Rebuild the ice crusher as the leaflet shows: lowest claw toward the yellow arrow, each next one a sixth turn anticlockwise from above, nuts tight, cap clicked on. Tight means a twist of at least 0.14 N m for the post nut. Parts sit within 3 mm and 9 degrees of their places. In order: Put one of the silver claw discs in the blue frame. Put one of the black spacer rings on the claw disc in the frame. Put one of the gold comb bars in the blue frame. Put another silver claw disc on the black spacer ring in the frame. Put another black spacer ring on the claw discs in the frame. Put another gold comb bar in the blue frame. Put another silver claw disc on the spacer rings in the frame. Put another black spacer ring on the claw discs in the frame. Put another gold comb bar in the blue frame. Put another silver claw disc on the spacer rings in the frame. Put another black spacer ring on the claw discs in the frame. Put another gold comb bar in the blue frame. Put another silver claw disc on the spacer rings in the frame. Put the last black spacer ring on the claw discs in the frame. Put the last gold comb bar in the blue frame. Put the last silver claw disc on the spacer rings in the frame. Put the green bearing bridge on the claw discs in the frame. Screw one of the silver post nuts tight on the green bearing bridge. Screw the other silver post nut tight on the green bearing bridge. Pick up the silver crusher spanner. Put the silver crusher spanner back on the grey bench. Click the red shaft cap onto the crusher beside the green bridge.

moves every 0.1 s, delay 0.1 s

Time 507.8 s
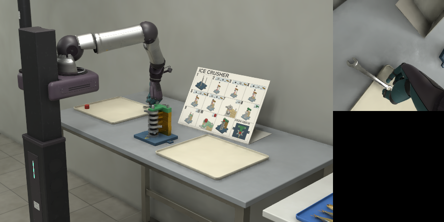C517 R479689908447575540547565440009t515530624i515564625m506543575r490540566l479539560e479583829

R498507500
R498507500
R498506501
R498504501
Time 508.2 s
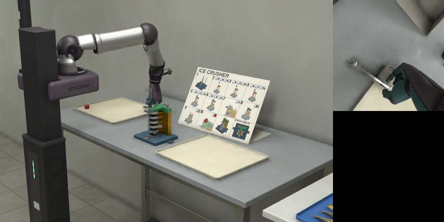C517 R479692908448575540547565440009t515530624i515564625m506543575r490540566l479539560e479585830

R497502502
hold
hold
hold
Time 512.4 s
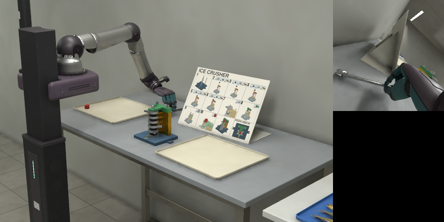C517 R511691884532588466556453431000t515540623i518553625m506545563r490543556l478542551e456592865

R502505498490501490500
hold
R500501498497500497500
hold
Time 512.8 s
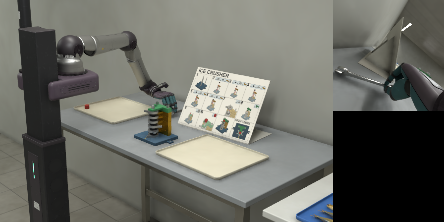C517 R512692883540580456550441437000t515540623i518553625m506545563r490543556l478542551e453600868

hold
Rt510520491
R500500499
R501502498
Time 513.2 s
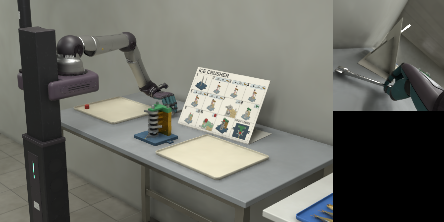C517 R512692883541580456550440437000t515540623i518553625m506545563r490543556l478542551e453600868

R501505498
R501506497
R500505498
R500503498
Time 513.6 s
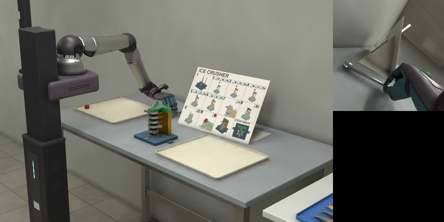C517 R512694883541580456550440437000t517540623i518553625m506545563r490543556l478542551e453602868

hold
R500501498
hold
hold
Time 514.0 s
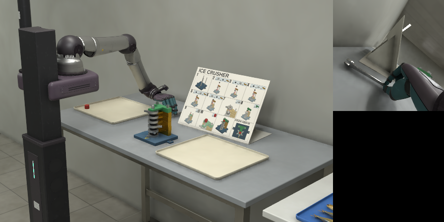C517 R512695882541580456550440437000t517540624i518553625m506545563r490543556l478542551e453603868

R500499499
hold
Rt505516494i501486494
Rt502505498i500495498
Rt500499500i500501500
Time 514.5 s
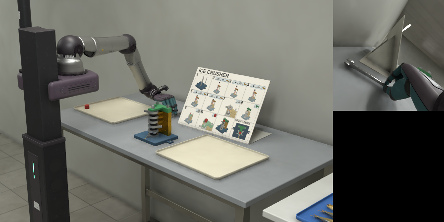C517 R513695882541580456550440437000t517540624i517553625m506545563r490543556l478542551e453603868

Rt500497500i500503500
Rt500496500i500505500
Rt499494500i499507500m500501503r500498504l501498502
Rm500499504r500499504l500499503
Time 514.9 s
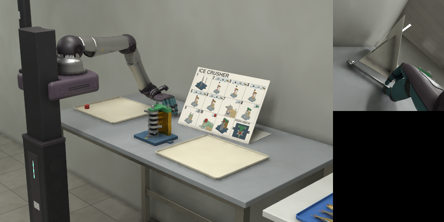C517 R513695882541580456550440437000t517536624i517557625m506545563r490543556l478542551e453603868

Rm500499508r500498507l501498506
Rt499496501i499502500m500500505
Rt498496501m500501504r500500504l500500503
R499500500m500500502r500500502l500500502
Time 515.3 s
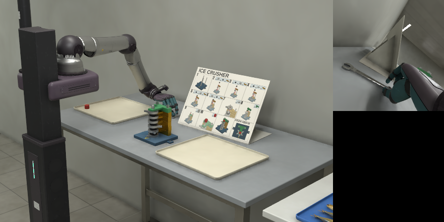C517 R513695882541580456550440437005t516533624i516563625m506544570r490541563l479539557e453603868

R497499502t498496501m500500502r500500502l500500502
R495499503t498495501m500500502
R494499504m500500502r500500502
R494499505
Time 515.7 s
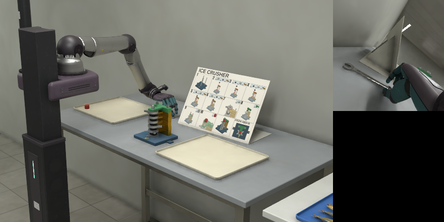C517 R511694884541580456550440437006t515532624i516563625m506544573r490541565l478539559e452603869

R493498506t499495501
R492497506t500495502m500500501
R492492505504500504500
R493488504508500508500
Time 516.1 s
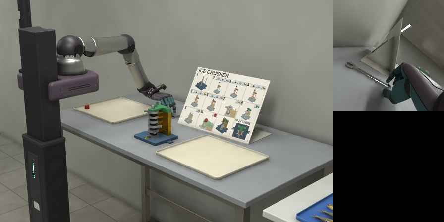C517 R509694886540581457550441437009t514529625i516563625m506544574r490541566l478539559e451602870

R494481501512500511500t500499500
R494478498513500512500t501503499
R494473496513500512500
R495473494511501511500
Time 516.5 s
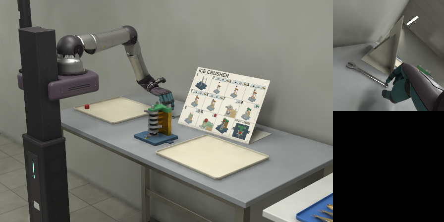C517 R506688887530590468557456430009t515529625i516563625m506544574r490541566l478539559e457585864

R496480495508501507500t500501499
R498490496504500504500
hold
hold
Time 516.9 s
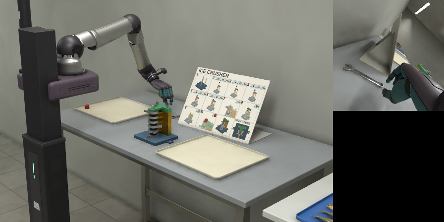C517 R505682886522595476560468426007t515531624i516563625m506544574r490541566l478539559e460577859

hold
R490499502t500489500i499511500
R479500505
R461500510501500501500
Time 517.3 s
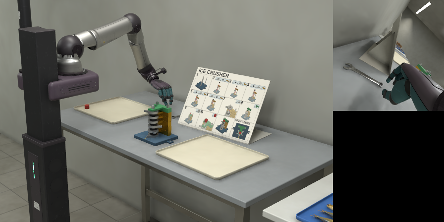C517 R502682887522595476560468427019t515523624i515571625m506544574r490541566l478539559e459577860

R449500513502500502500
R438499515503499503500e481491515
R433500516504499503500
R431500517505499504500
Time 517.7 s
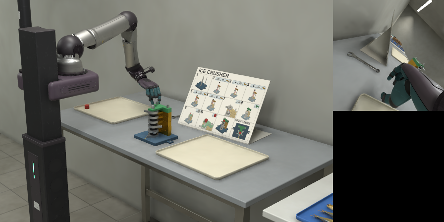C517 R478682894519596480561473426024t515520624i515574625m506544574r490541566l478539559e453574865

R430500517505499505500
R430500517505499506500
R431500517505499506500
R431500517505499505500
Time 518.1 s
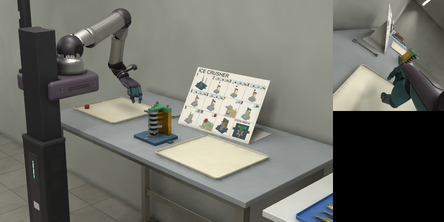C517 R457683900514598486564480425024t515520624i515574625m506544574r490541566l478539559e446572870

R431500517505499505500
R430500517505498506500
R430500517505498506500
R431500517505499506500
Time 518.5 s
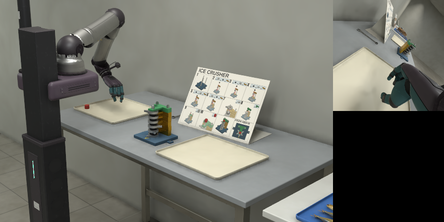C517 R431683907508599492566489426024t515520624i515574625m506544574r490541566l478539559e437573875

R431500517505499505500
R431500517505499505500
R433500516504499504500
R443500514503499503500
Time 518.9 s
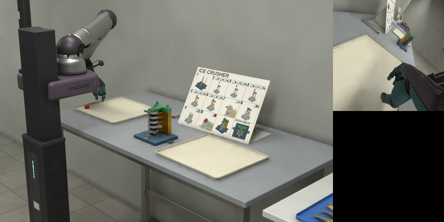C517 R407683914502600498567497426024t515520624i515574625m506544574r490541566l478539559e426576881

R456500511503500503500
R474499506502500502500
hold
hold
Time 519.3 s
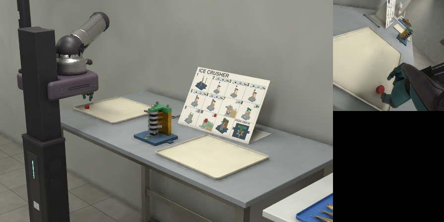C517 R395683917500600500568500426024t515520624i515574625m506544574r490541566l478539559e420578884

hold
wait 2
R500509498
R500518497
R500524497
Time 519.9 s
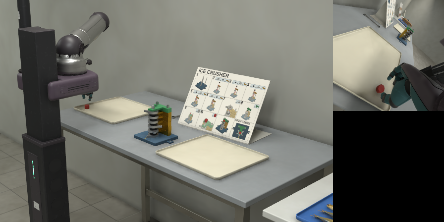C517 R395685917500600500568500426024t515520624i515574625m506544574r490541566l478539559e420580884

R500523498
R500518498
R500512499
R500506499
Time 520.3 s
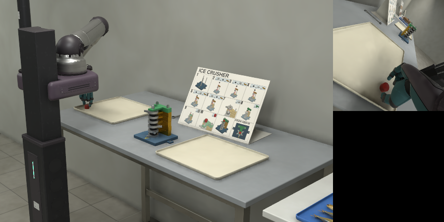C517 R395693917500600500568500426024t515520624i515574625m506544574r490541566l478539559e418585885

hold
hold
hold
Rt500511500i500489500
hold
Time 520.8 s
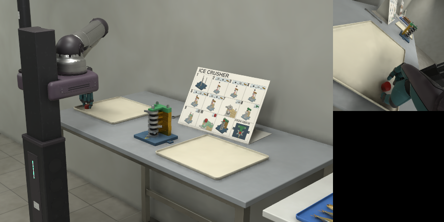C517 R395694917500600500568500426023t515520624i515573625m506544574r490541566l478539559e418586885

Rt500511500i501489500
Rt501500500i500498500
Rt501507498i502491497m500500498r500500498l501500499
Rt502515495i503484494m500500497r500500497l501500497
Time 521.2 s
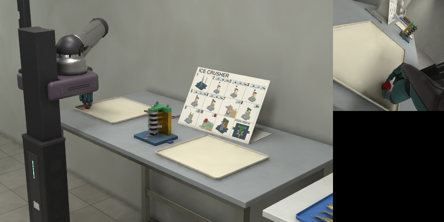C517 R395694917500600500568500426012t515528624i515565626m506544574r490541566l478539559e418586885

Rt501520493i503482493m500500497
Rm500500497r500500497
Rt501520494i502482494m500500497r500500497l500500498
Rt502519494m500500497l500500498
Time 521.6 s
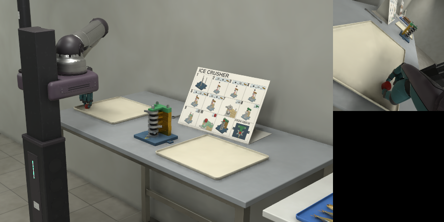C517 R395694917500600500568500426009t515530623i515563625m507544570r490541563l479540556e418586885

Ri503481494m500500497r500500497l500501498
hold
Rm500500497r500501497l500501498
hold
R502495496m500500497r500501497l500501498
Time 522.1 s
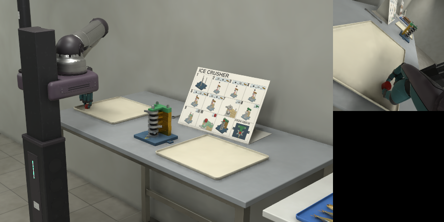C517 R395694917500600500568500426009t515530624i515563625m507544566r490541559l479541553e418586885

R506487490
R515481480
R526478467m500501498r499501499l500500499
R536478455
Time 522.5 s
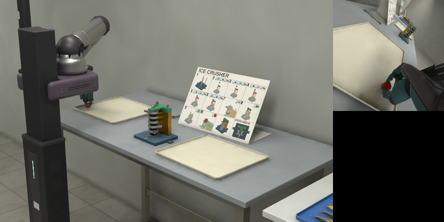C517 R398690913500600500568500426009t515530624i515563625m507544564r490542557l478542552e424579882

R541478447
R544478443
R544478442
R545478442
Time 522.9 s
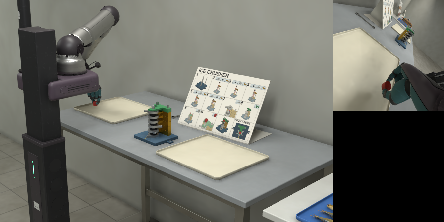C517 R412682895500600501568501426009t515530624i515563625m507545562r490542556l478542551e438565872

R545478442
R545478442
R544478442
R544479442
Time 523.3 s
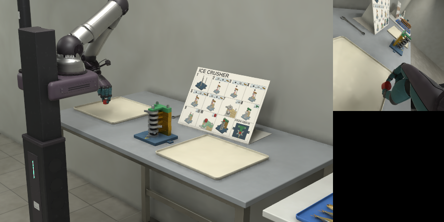C517 R430674872500600501568501426009t515530624i515563625m507545562r490542556l478542551e448551856

R545479442
R545479442
R545478442
R544478442
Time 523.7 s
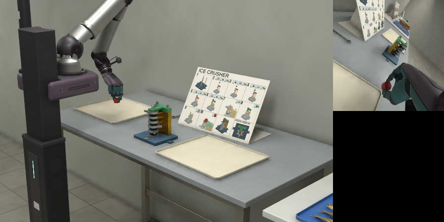C517 R445667854500600500568501426009t515530624i515563625m507545562r490542556l478542551e452538837

R544478443
R544478443
R545478443
R545479442
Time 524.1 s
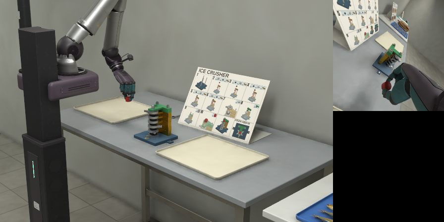C517 R462659831500600500568501426009t515530624i515563625m507545562r490542556l478542551e448526816

R544479442
R544479443
R543479443
R539485449
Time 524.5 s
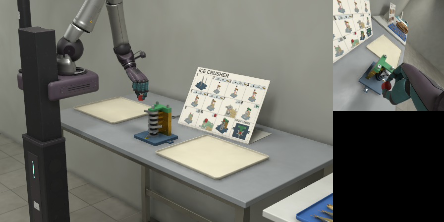C517 R478652811499600500568501426009t515530624i515563625m507545562r490542556l478542551e438519802

R530497460
R519505474
R510506487
hold
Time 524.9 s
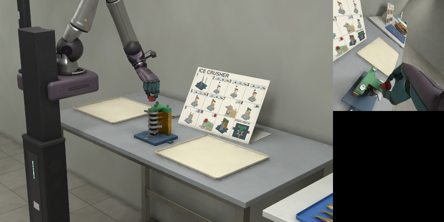C517 R487651800500600500568501426009t515530624i515563625m507545562r490542556l478542551e439519797

hold
hold
hold
R499500500
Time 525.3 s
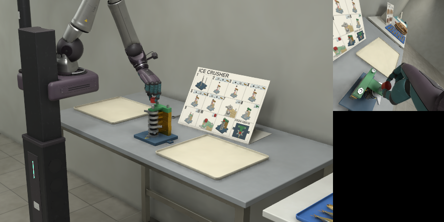C517 R487652800500600500568500426009t515530624i515563625m507545562r490542556l478542551e439519797

R499501501
R498504502
R499507502
R499508501
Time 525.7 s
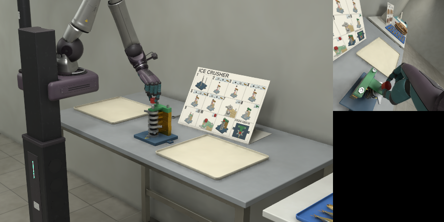C517 R487653800500600500568500426009t515530624i515563625m507545562r490542556l478542551e440520798

R499508500
R499508500
R499509500
R499509500
